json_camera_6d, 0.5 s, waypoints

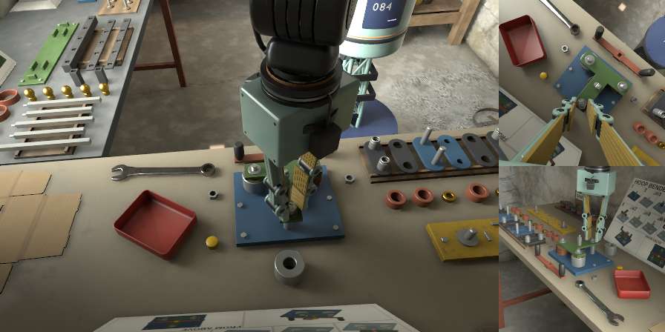R 70 60 561, 5 65 76, 83 -45 33, 28. Camera 562, -5 -65 -76
{"arm": {"position": [0.070, 0.060, 0.561], "rotation": [-0.560, -0.610, 0.560, 0.827, -0.453, 0.334], "gripper": 0.028}}

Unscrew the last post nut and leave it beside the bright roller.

{"arm": {"position": [0.070, 0.060, 0.561], "rotation": [-0.448, -0.664, 0.599, 0.893, -0.370, 0.258], "gripper": 0.000}}
